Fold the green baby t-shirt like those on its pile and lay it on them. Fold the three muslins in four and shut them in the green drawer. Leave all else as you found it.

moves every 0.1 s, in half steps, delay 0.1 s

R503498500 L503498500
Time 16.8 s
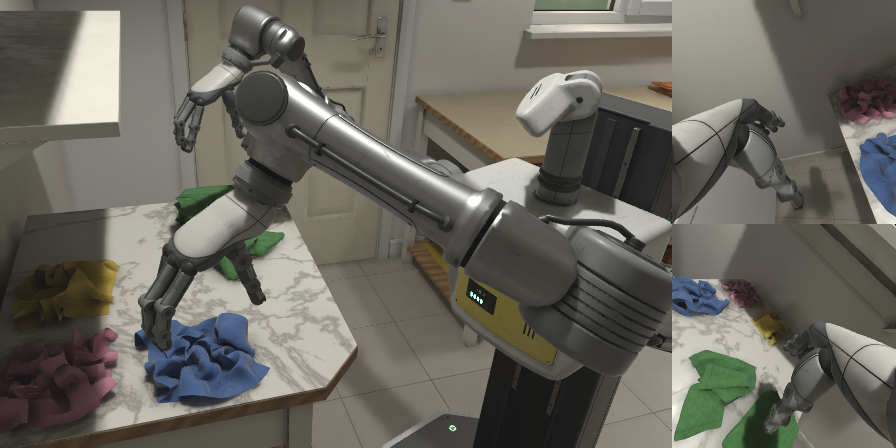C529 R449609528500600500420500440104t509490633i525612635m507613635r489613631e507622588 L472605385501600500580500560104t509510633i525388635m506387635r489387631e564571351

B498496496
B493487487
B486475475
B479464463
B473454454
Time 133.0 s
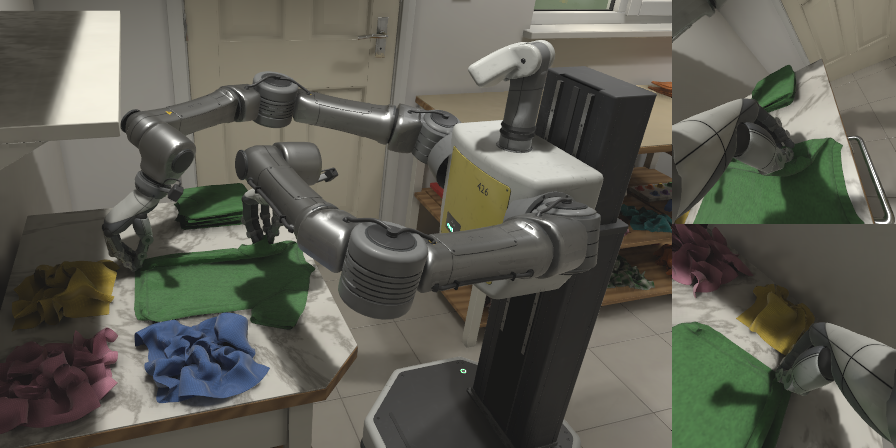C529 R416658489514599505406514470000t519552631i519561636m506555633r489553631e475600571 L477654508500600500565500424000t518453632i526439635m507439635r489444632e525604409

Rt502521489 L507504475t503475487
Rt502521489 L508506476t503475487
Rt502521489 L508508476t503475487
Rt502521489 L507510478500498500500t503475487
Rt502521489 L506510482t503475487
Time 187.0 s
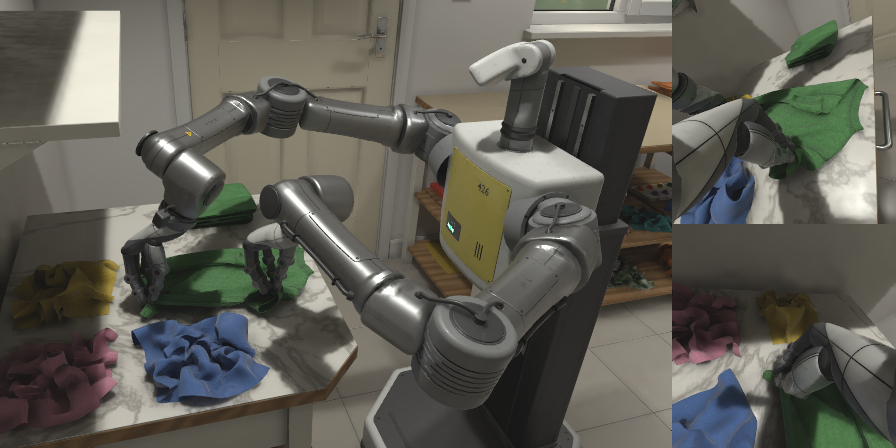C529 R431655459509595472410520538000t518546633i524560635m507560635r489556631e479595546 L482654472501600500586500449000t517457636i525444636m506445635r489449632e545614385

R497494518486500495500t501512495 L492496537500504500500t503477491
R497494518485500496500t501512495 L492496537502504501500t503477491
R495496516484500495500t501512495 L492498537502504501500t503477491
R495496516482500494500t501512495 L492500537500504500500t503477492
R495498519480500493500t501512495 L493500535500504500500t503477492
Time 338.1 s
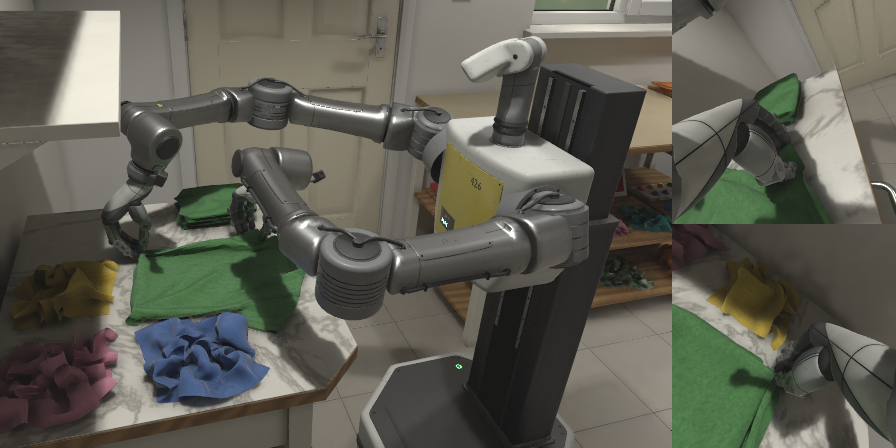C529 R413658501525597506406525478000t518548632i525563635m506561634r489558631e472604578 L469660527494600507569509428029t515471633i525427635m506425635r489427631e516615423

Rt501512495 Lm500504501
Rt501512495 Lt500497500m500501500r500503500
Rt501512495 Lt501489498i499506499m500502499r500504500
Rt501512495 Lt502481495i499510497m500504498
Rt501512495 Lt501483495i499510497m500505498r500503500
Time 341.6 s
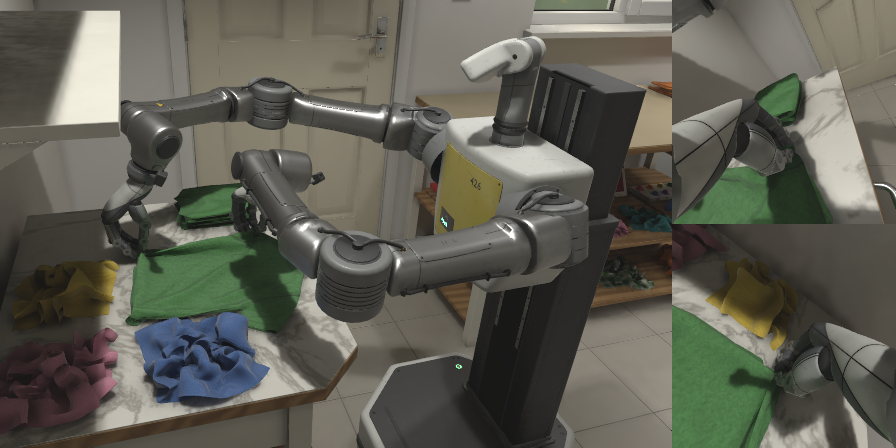C529 R413658501524597506405525479000t518548632i525563635m506561634r489558631e472604578 L468660526493599508569511429000t518453631i525437635m507437634r489441631e517616423

R504486495506500505500t501512495 L499466492508496503500t500490496
R502488497506500505500t501512495 L500466490508498503500t500490496
R504488495506500505500t501512495 L500470487510498503500t500490496
R505486494508500506500t501512495 L499470484510496503500t500490496
R506484492511500506500t501512495 L502470481512496504500t500490496
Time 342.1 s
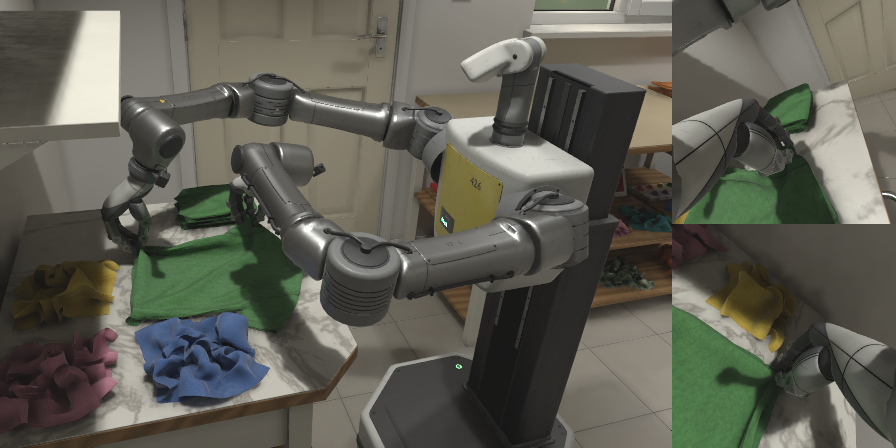C529 R413655500520597512405522480000t518548632i525563635m506561634r489558631e472601575 L467652524491598515571517432000t518453631i525437635m507437634r489441631e519615419

R507482490512500507500t501512495 L505470476513496503500t500490496
R507482488511498506500t501512495 L506472472515496504500t500490496
R505484486511498506500t501512495 L506474469515496504500t500490496
R505484486511500506500t501512495 L507476468515496504500t500490496
R508486483511500506500t501512495 L507480468513496503500t500490497
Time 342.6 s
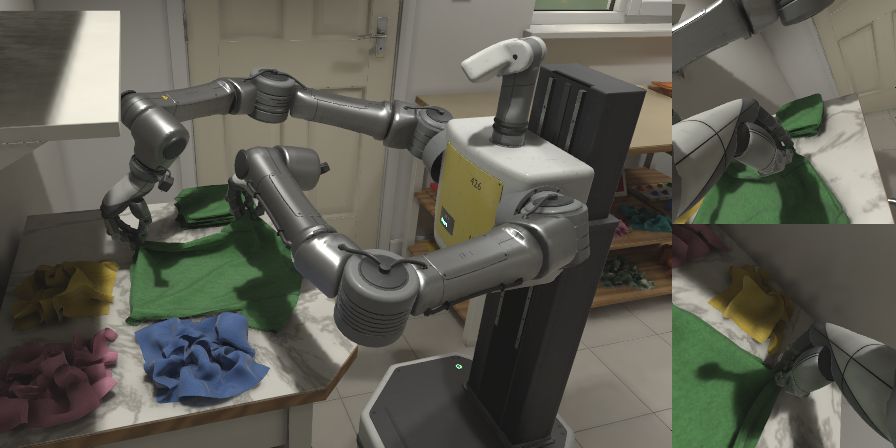C529 R414651498515597521404519482000t518548632i525563635m506561634r489558631e473597570 L467645518487596527573527437000t518453631i525437635m507437634r489441631e524616410

R508490486512500507500t501512495 L508486466513496503500t500490497
R507494485512500507500t501512495 L507492468513496503500t500490496r500501500
R507496485511500506500t501512495 L509498469513496503500t500489496
R505500486512500504500t501512495m500497499 L510502467513496503500t500489496m499504499
R505500486512498504500t501512495 L510502464515496504500t500490496
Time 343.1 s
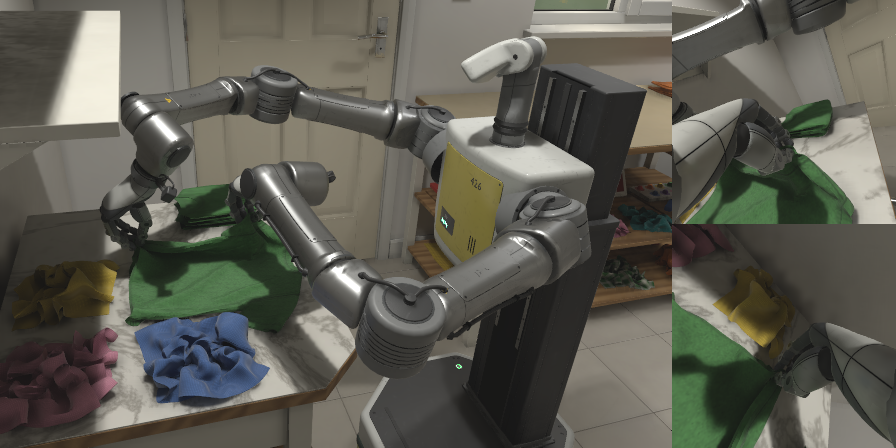C529 R415650494510594531403516484000t518548632i525563635m506561634r489558631e475594562 L469643510483591537574536444000t518452632i525437635m507437634r489441631e531620401

R507500485511498506500t501512495 L510504464515496504500t500490495i498511496
R507500485512500507500t501512495 L511504466513496503500t500489495i498512496m500504498r500501500
R507502485514500505500t501512495 L511506466513496503500t500489495
R507502485512500504500t501512495 L510506467513496503500t500489496
R505502486511500506500t501512495 L510508467513496503500t500489496
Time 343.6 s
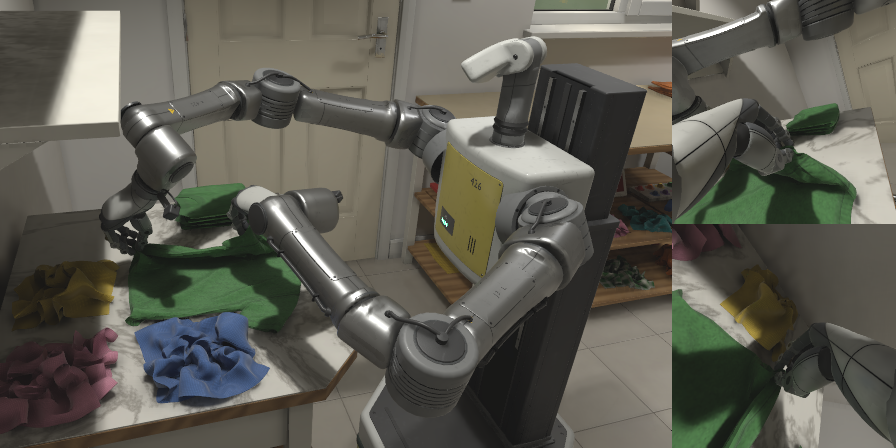C529 R416650490506590542402514485000t518548632i525563635m506561634r489558631e477593551 L471644500479585549575546453000t518453631i525437635m506438634r489442631e543629390

R506502489511500506500t501512495 L510508470512496501500t500489496
R507504488512498504500t501512495 L511514473512498501500t500489496
R506508489512498504500t501512495 L509516474512498501500t500489496m500504499
R506514489512500504500t501512495 L507520475512498501500t500489496
R504514491512500504500t501512495 L508522476510498503500t500489495i498512496
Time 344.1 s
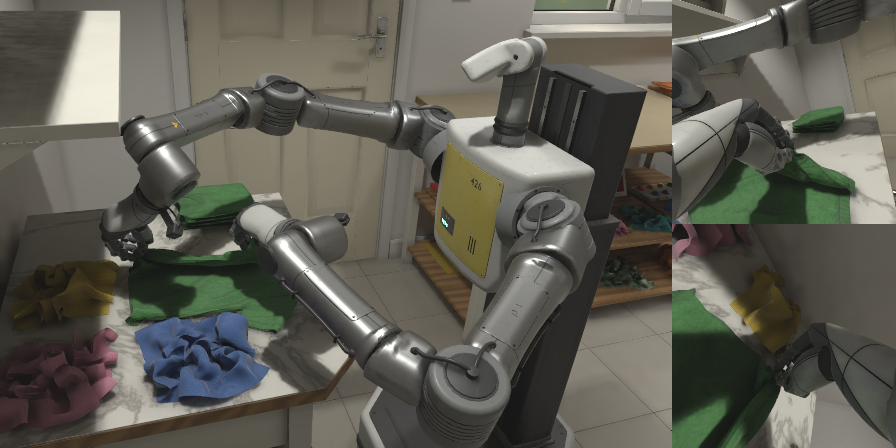C529 R417652487502586552402511486000t518548632i525563635m506561634r489558631e479594543 L473648493476579557576552460000t518452632i525437635m506438635r489442631e553637385

R504514491510500503500t501512495 L507522478509498502500t500488495r500501500
R505514494508500503500t501512495 L507520480509498502500t500488495i498513496m500505498
R502512497506500502500t501512495 L505516486507498500500t501488495
R502508497503500502500t501512495 L505512494t501488495
R503502500502500501500t501512495 L503506500t501487495r500501500
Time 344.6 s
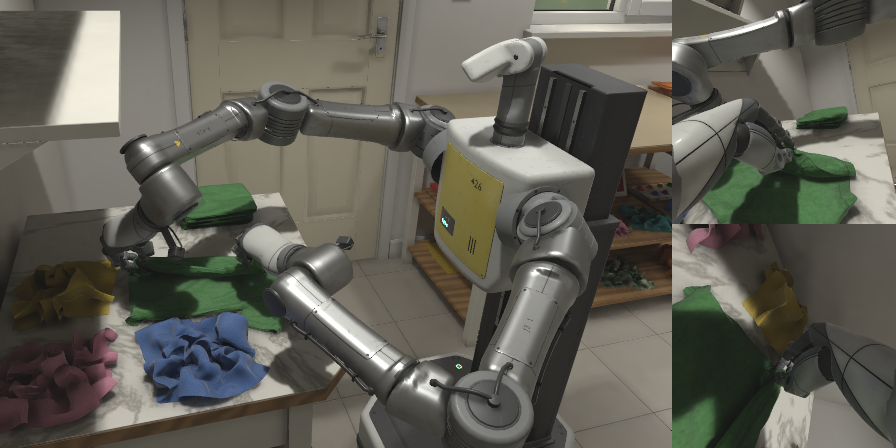C529 R417655485501582557401510486000t518548632i525563635m506561634r489558631e481597538 L474652488475575562576555465000t518453632i526438636m506439635r489443631e559642382

Rt501512495 Lt501487495
Rt501512495 Lt501487495m500505498
Rt501512495 Lt501487495i497513495
Rt501512495 Lt501487495
Rt501512495 Lt501487495
R502498504t501512495 L502498504t501487495
R501498506t501512495 L502498507t501487495
Rt501512495 Lt501487495
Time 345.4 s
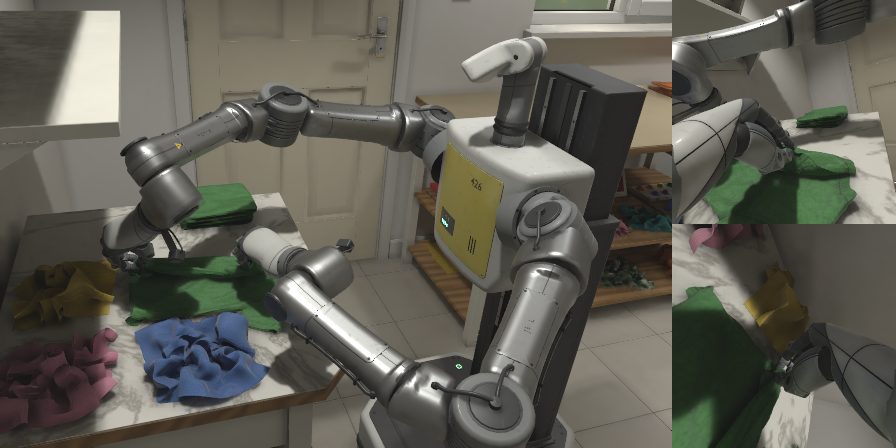C529 R417656485500582558401510486000t518548632i525563635m506561634r489558631e481597537 L474653488475575562576555465000t518453632i525438636m507439635r489444631e559643382

R501498506t501512495 Lt501487495
Rt501512495 Lt501487494r500501500
Rt501512495 Lt501487494
Rt501512495 L500496503t501487495
R502496504t501512495 L500494507t501486495
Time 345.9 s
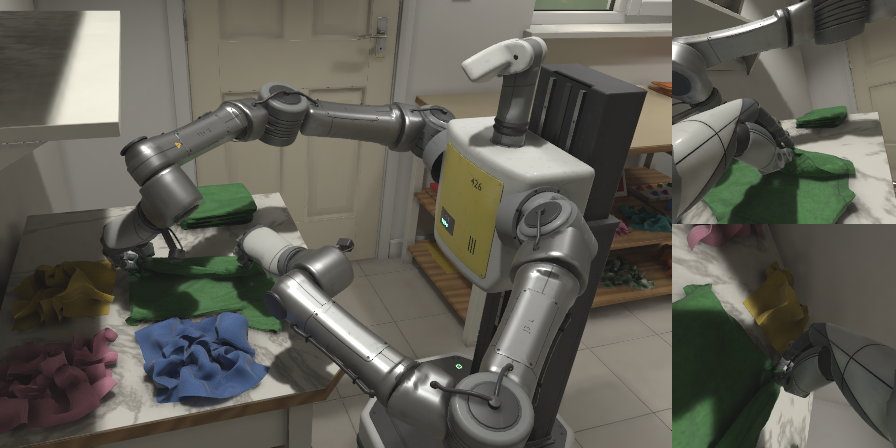C529 R417656486500582558401510486000t518548632i525563635m506561634r489558631e481597538 L474653488475575562576555465000t518453632i525438636m507439635r489444632e559643382

R501494506497500500500t501512495 L499488514497500500500t501486495
R500492510494500498500t501512495 L496482525493500500500t501486494
R500490513490500497500t501512495 L493476532490502497500t501486494i498514495m500506497
R499488514488500496500t501512495 L490472540487502497500t501486494
R498488516487500497500t501512495 L489472544487502497500t501486494
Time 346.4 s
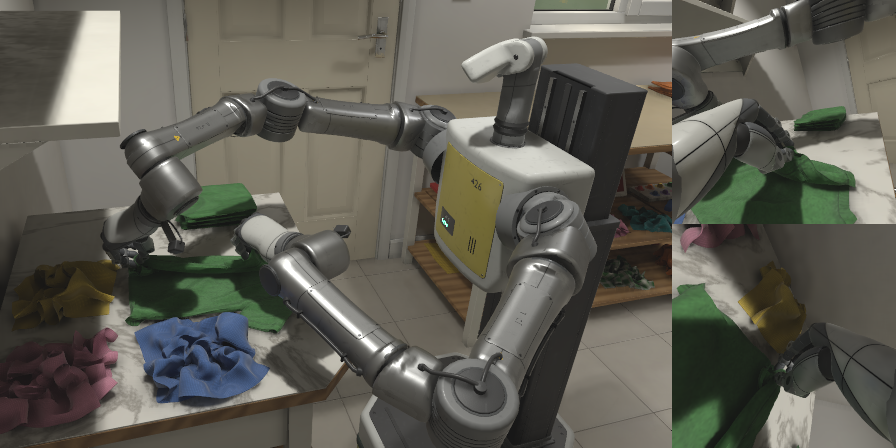C529 R417654487501584554402510486000t518548632i525563635m506561634r489558631e480596541 L473649493476578558576552461000t518452632i525437636m507439635r489444632e554639384

R499490517488500496500t501512495 L489474547487502497500t501486494
R498492519488500496500t501512495 L489482547485502496500t501486494
R495494519488500496500t501512495 L488488549484504498500t501486494
R497496520485500496500t501512495 L488494549483506499500t501486494
R496498522485500496500t501512495 L488496549481506498500t501486494
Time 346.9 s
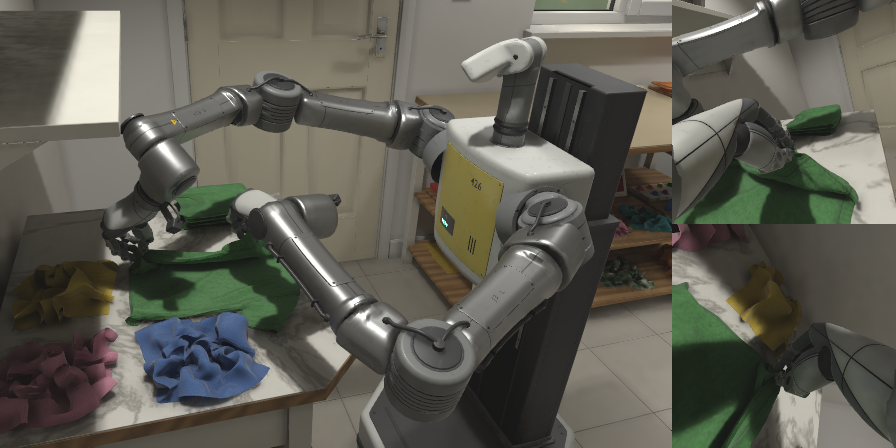C529 R416653491504590544402512484000t518548632i525563635m506561634r489558631e477594550 L469645504480585548576545453000t518453632i525438636m507439635r489445631e541631392

R496496522485500496500t501512495 L488496551481506498500t501486494
R496496522486500495500t501512495 L487498553481508498500t501486494
R497498523485500493500t501512495 L487500550482508497500t501486494
R496498522484500495500t501512495 L488500549484508498500t501486494
R497498520485500496500t501512495 L489500547484508498500t501486494
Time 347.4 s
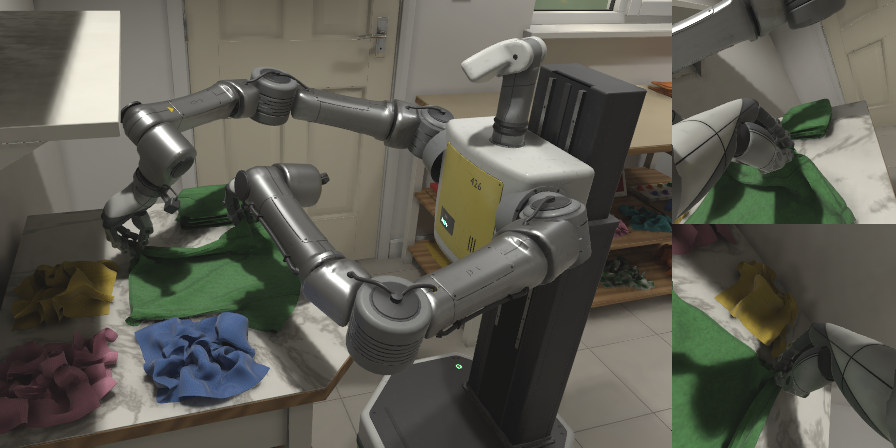C529 R415653496508594532403514483000t518548632i525563635m506561634r489558631e475595561 L466646516485593535573534441000t518453633i525438636m507439635r489445631e528623405

R497500520485500496500t501512495 L490506546486508499500t501486494
R498504519486500495500t501512495 L490512543487508500500t501486494
R497506518485500493500t501512495 L491520541490508500500t501486494
R498510516486500495500t501512495 L491524538490508500500t501486494
R498510516487500497500t501512495 L492524534490508500500t501486494
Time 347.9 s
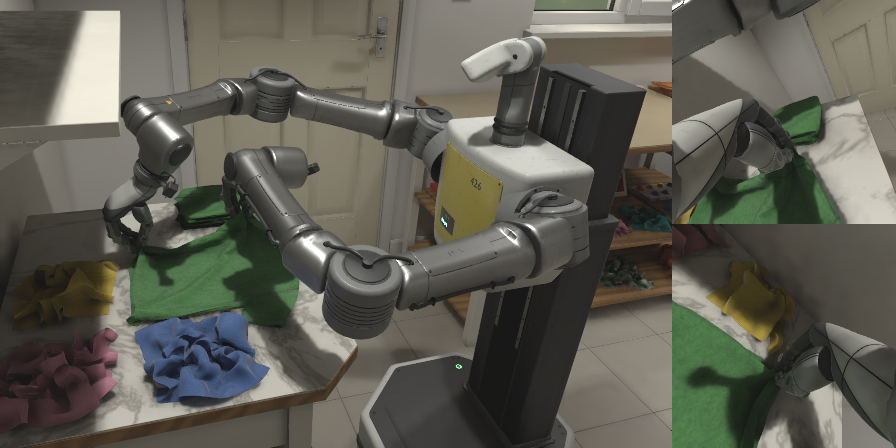C529 R414654500512597520403516481000t518548632i525563635m506560634r489558631e473597571 L463649527488596525569526432000t518453633i525438636m507439635r489445631e520619417

R499510512490500497500t501512495 L494522528493508500500t501486494
R501506508491500498500t501512495 L498516519496504499500t501486494
R503502502494500498500t501512495 L500510510497502500500t501486494
Rt501512495 L502502504t501486494
Rt501512495 Lt501485494
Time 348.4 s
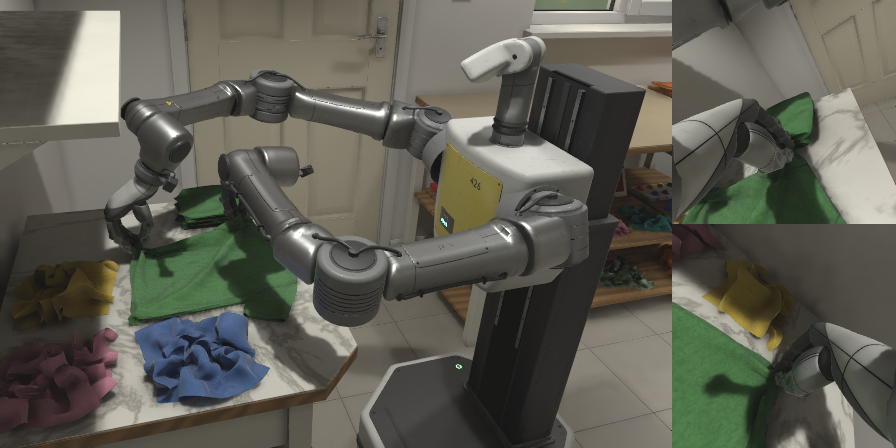C529 R413656502514598512404517479000t518548632i525563635m506560634r489558631e473600578 L461654533490597520566522428000t518453633i525438636m507440635r489445631e516620425

R500498500t501512495 Lt501485494
Rt501512495 Lt501486494
Rt501512495 Lt501486494
Rt501512495 Lt501485494
R504498498t501512495 L502498497t501485494
R504498495t501512495 L504498495t501486494
Rt501512495 Lt501486494
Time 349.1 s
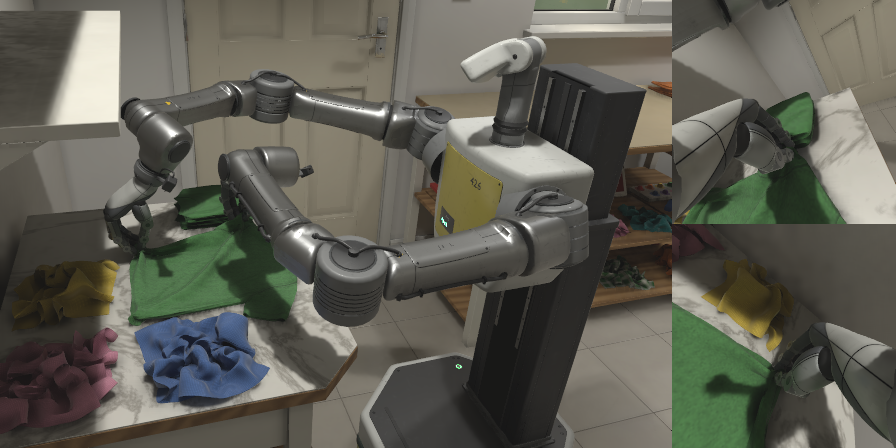C529 R413657502514598512404517479000t518548632i525563635m506560634r489558631e473600578 L461654532490597520566522428000t518453633i525438636m507439635r489445631e516620425

Rt501512495 Lt501485494
Rt501512495 Lt501485494
Rt501512495 Lt501485494
R503496500502500501500t501512495 L502498497502500501500t501486494
R504496498506500502500t501512495 L505496494504500501500t501486494
R505494494510500503500t501512495 L507494488510500503500t501485494
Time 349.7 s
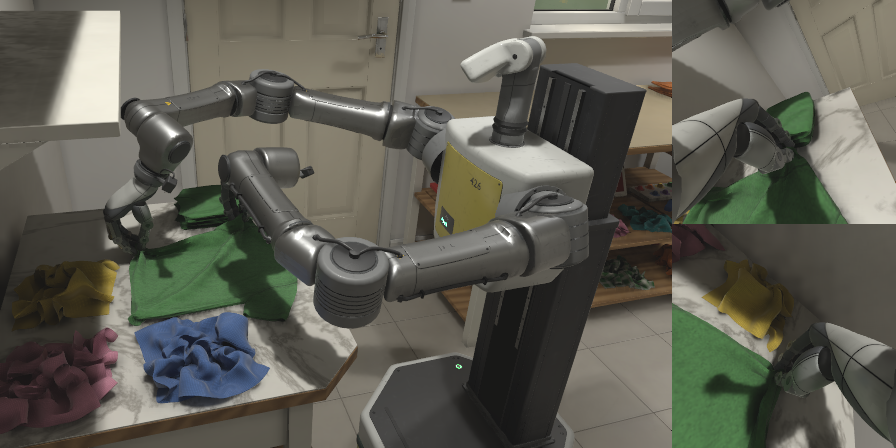C529 R413656502514598513404516479000t518548632i525563635m506560634r489558631e473600578 L461654532489597521566522428000t518453633i525438636m507439635r489445631e516620424

R506492489516498505500t501512495 L509492479518500506500t501485494
R507492488522496507500t501512495 L512490471524500508500t501486494
R507492485527496508500t501512495 L514492468527500508500t501486494
R507494485527496508500t501512495 L514496468527500508500t501486494
R507494485527496508500t501512495 L514498468527500508500t501486494
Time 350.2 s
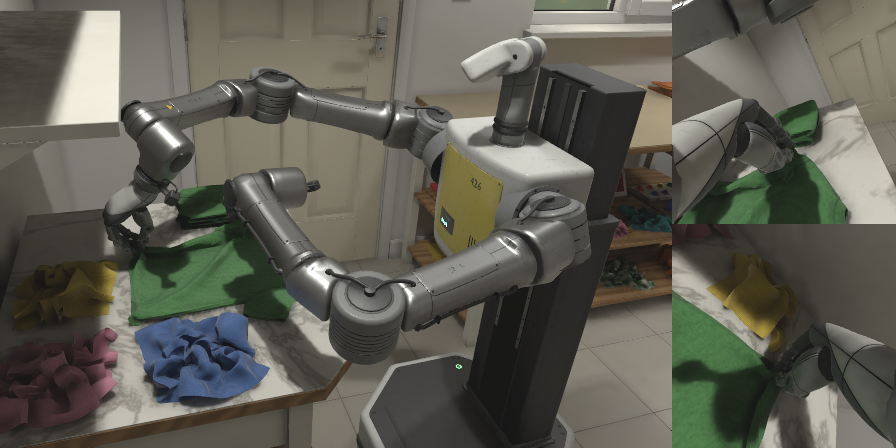C529 R414655499509595530403515480000t518548632i525563635m506560634r489558631e473597569 L463652527484591538564539434000t518453633i525438636m507439635r489445631e522628414

R507496485525494507500t501512495 L514502468525498507500t501486494
R506496482525494507500t501512495 L514502468526498505500t501486494
R505498484525496507500t501512495 L515504471526496505500t501486494
R506498482525496507500t501512495 L513504470524496505500t501486494
R507502485524496505500t501512495 L513508473521496506500t501486495
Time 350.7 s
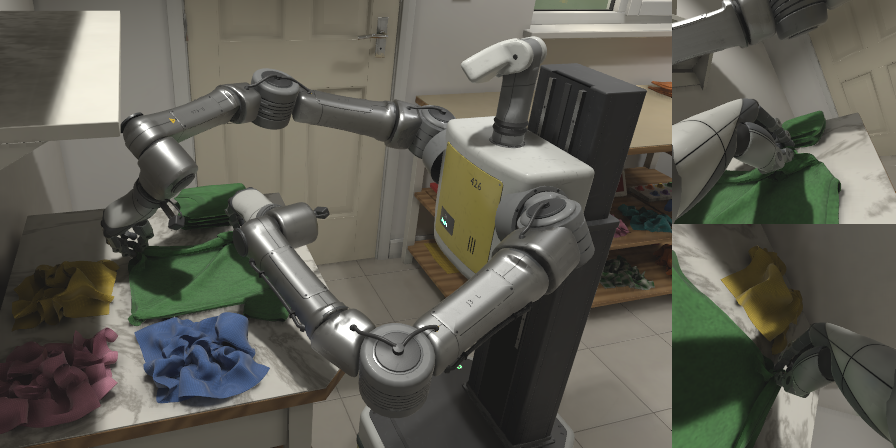C529 R414654496501585553403514479000t518548632i525563635m506560634r489558631e476594552 L466653518477578558563558448000t518453632i525438636m507439635r489445631e535644402

R507504485521498506500t501512495 L512508474518498503500t501486495
R505506486516500505500t501512495 L515510481514498501500t501486495e527504475
R505506486514500505500t501512495 L513512483512498501500t501486494r500501500e517452465
R504504491509500504500t501512495 L510508487507498500500t501486494i497515495e507436470
R504502495508500503500t501512495 L507504490506498499500t501486494e502452484
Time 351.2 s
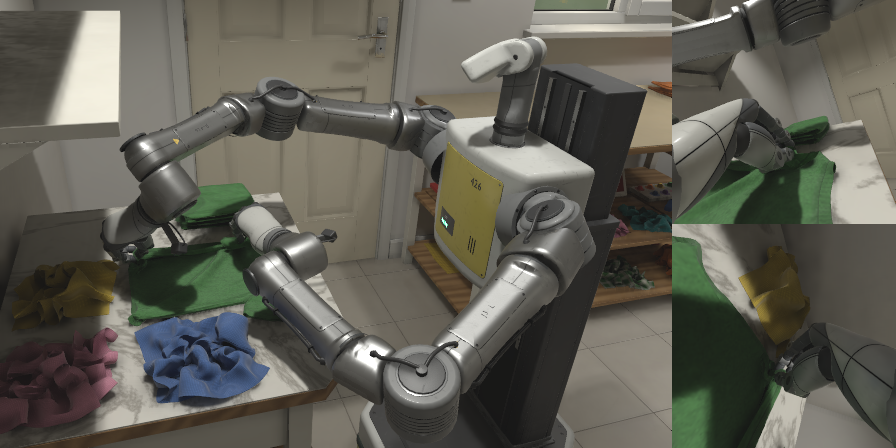C529 R415656493498577564403513481000t518548632i525563635m506561634r489558631e479596543 L469655513474570566562565456000t518452633i525437636m507439635r489445632e541644396

R503502500t501512495 L506502499t501486494e498476496
Rt501512495 Lt501485494m499507497e498492499
Rt501512495 Lt501485494
Rt501512495 Lt501485493
Rt501512495 Lt501485493r500501500
Rt501512495 Lt501485493
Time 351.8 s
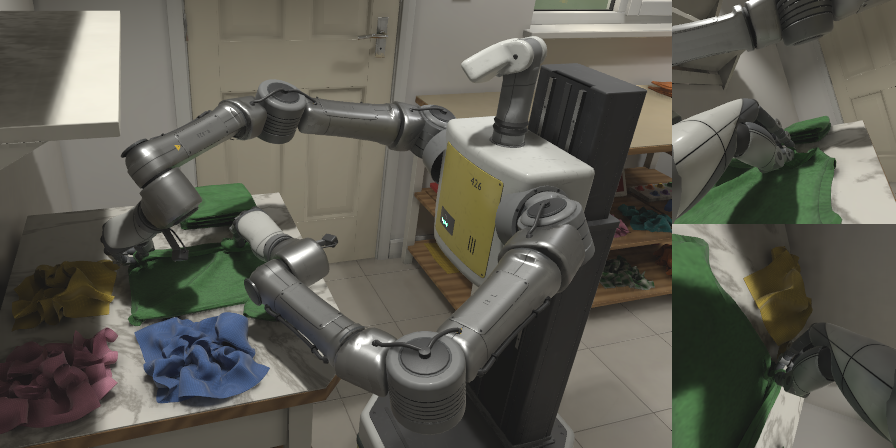C529 R415656492497575566403513481000t518548632i525563635m506561634r489558631e480596540 L469655512474569568563565458000t518453633i525438637m506441635r489446632e541636393

Rt501512495 Lt501484494
R502498504t501512495 L504498508t501484494i498514494
Rt501512495 Lt501484494
Rt501512495 Lt501484493
Rt501512495 Lt501485494
Rt501512495 Lt501485494
Rt501512495 Lt501485494
R502498501t501512495 L506498505t501485494
R501500498t501512495 L506498502t501485494
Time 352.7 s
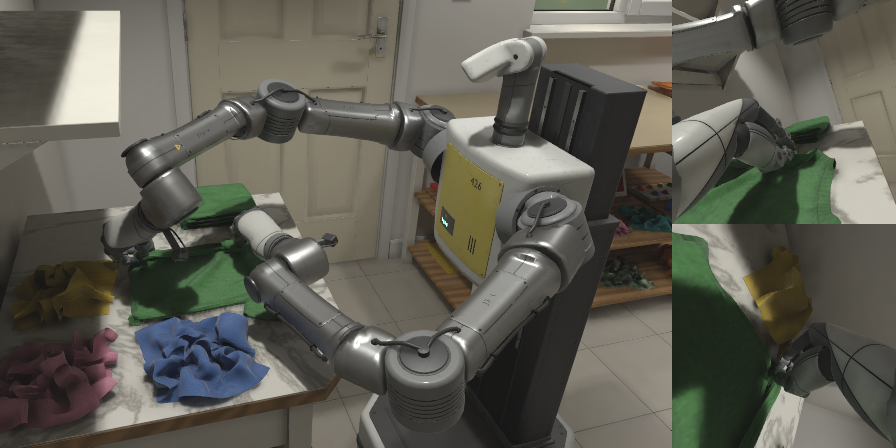C529 R415656492497575566403513481000t518548632i525563635m506561634r489558631e480596540 L469656512474569568563565458000t518453633i526438636m506440635r489446632e541636393

R505500494t501512495 L508500499t501485494
R506500489498498499500t500511496i498490497 L509500494t501485494
R504500491496498499500t500508496i498491497m500498499 L509500494499500502500t501488495i497512495m500505498r500499500
R504500495494500498500t500508497 L508500496494500501500t500497499i498507498m500502500r500496500
R503498500492500497500t500505498i499493498m500499500r500501500 L507500498491500498500t499506501i499501499m500498500r500492500
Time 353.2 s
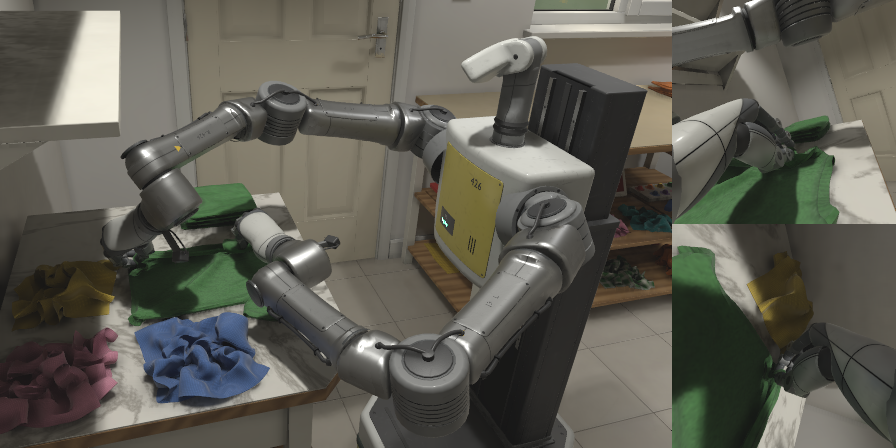C529 R416657490497576564403513480000t518547632i525562635m506560634r489558631e480597540 L470656510474569567563565457000t518453633i526438636m506440635r489446632e542636392

R504498501492500497500t499498500i500497499m500501500r500503500 L506498499491500498500i499502499m500499500r500494500
R504498501491500498500t498491502i500502500m501504501r500507500 L504498501491500498500t498510501i500497499m501496500r500493500
R504498501491500498500i500501500m501502501r500504500 L504498501491498496500t499505501i500499500m500499500r500498500
R503496502490500497500t498489502i500505501m500505501r500506500 L506498499491498496500t499505500i500496500m500496500r500496500
R503498502490500497500t499496500i500502500m500501500r500501500 L506498499490500497500t500501500i500499500m500499500r500499500
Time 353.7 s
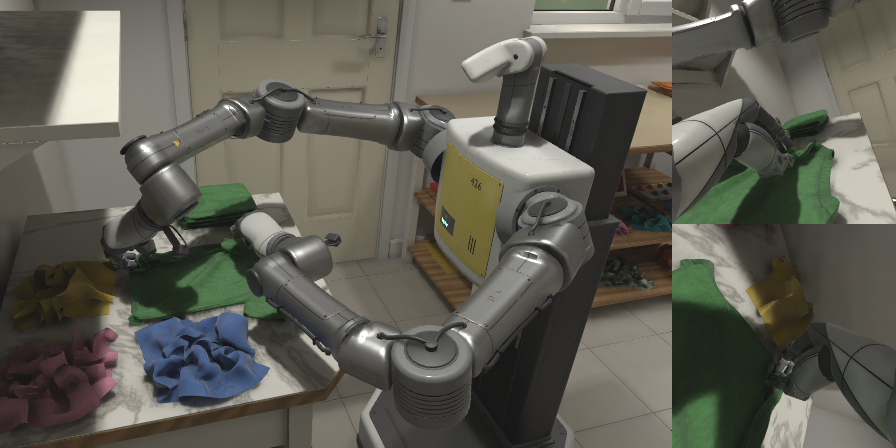C529 R416657489499581559403514479008t517539634i525563635m507563635r489563631e479596543 L470656509475575561565560453009t516463634i525438635m506437635r489437631e542631392

R504498501487500497500t499496500i500504500m500504500r500504500 L507500498488500496500t500503500i500495500m500496500r500495500
R508498499482500497500t500501500i500501500m500501500r500501500 L506498495485500496500t500501500i500498500m500499500r500499500
R511496499476500495500t499497500i500504500m500504500r500504500 L509498492482498494500t499503500i500496500m500496500r500496500
R511498499473498492500t500499500i500501500m500501500r500501500 L510500487479496491500t500501500i500499500m500499500r500499500
R515500497472498494500t499496500i500504500m500504500r500504500 L511500483477496490500t499503500i500497500m500496500r500497500
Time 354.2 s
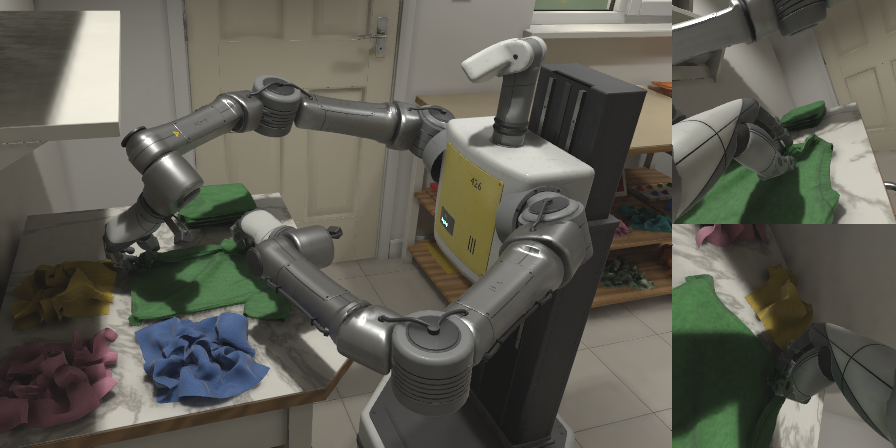C529 R417657488501588548404514477015t516535634i525567635m507567635r489567631e477596549 L472657507478582553567552447015t516465634i525434635m506434635r489433631e541625391

R518502493472498494500 L512500481477498490500r500498500
R517500488474500495500 L513498480479496491500m500498500
R516500482475500496500 L513498477480494493500
R517498475477500497500 L512496474483494492500
R517498471478498499500 L513498473485494493500t500501500i500499500m500499500r500499500
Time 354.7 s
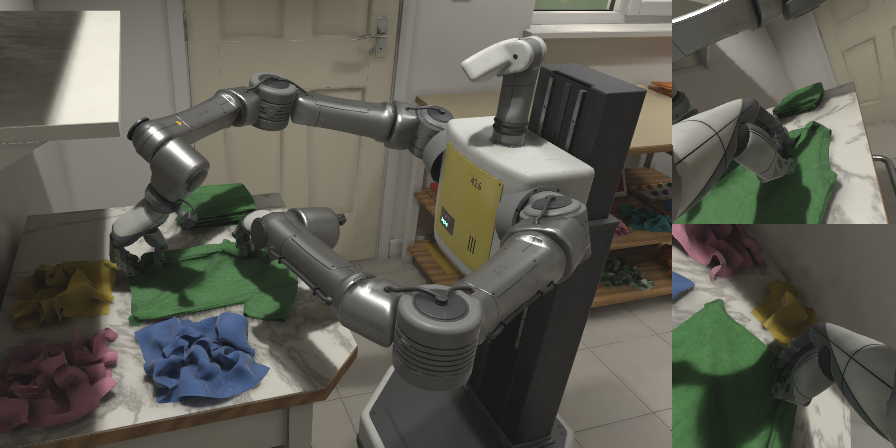C529 R421658484505596526405513472023t515531635i525571635m507571635r489571631e474598560 L474658500483592536573536442021t516468634i525431635m506430635r489430631e541615391

R518498476480498500500t500499500i500501500m500501500r500501500 L515496474485492493500
R515496487482500501500i500500501m500501500 L514496475486490492500
R516482499482500504500t499497500i500503500m500503500r500503500 L511484479486484492500t500502500i500498500m500498500r500498500
R518466506484500505500t500499500i500501500m500501500r500501500 L512470481486480492500t500501500i500499500m500499500r500499500
R521450511488500506500t499496500i500503500m500503500r500503500 L513456487488480493500t500503500i500497500m500497500r500497500
